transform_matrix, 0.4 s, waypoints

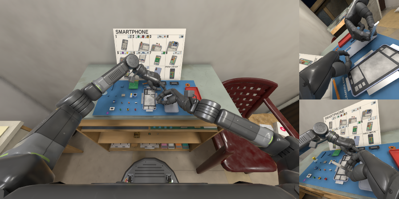R 408 -53 71, 10 81 -58, 99 -10 2, 3, tips 15 38 124, 24 56 125, 6 55 125, -10 43 56, -22 41 51. L 529 -37 15, -1 -16 -99, 9 98 -16, 0, tips 32 -78 94, 29 -110 121, 5 -40 64, -10 -37 59, -22 -37 55. Base. Head 0 50. Camera 88 -1 494, 61 0 -79, 0 -100 0
right matrix: 0.041 0.994 0.098 0.408 0.584 -0.104 0.805 -0.053 0.811 0.024 -0.585 0.071; gripper: 0.003; thumb: 0.015 0.038 0.124; index: 0.024 0.056 0.125; middle: 0.006 0.055 0.125; ring: -0.010 0.043 0.056; little: -0.022 0.041 0.051
left matrix: -0.996 0.085 -0.014 0.529 0.086 0.984 -0.156 -0.037 0.001 -0.157 -0.988 0.015; gripper: 0.000; thumb: 0.032 -0.078 0.094; index: 0.029 -0.110 0.121; middle: 0.005 -0.040 0.064; ring: -0.010 -0.037 0.059; little: -0.022 -0.037 0.055
base: 0.000 0.000 0.000
head: -0.002 0.874

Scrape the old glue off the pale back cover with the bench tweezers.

right matrix: 0.041 0.994 0.098 0.424 0.583 -0.104 0.806 -0.052 0.811 0.024 -0.584 0.070; gripper: 0.000; thumb: 0.016 0.054 0.118; index: 0.022 0.047 0.121; middle: 0.006 0.047 0.121; ring: -0.011 0.043 0.056; little: -0.021 0.041 0.051
left matrix: -0.996 0.087 -0.012 0.529 0.088 0.987 -0.138 -0.036 0.000 -0.139 -0.990 0.010; thumb: 0.033 -0.078 0.094; index: 0.028 -0.104 0.123; ring: -0.010 -0.038 0.059
head: -0.004 0.872
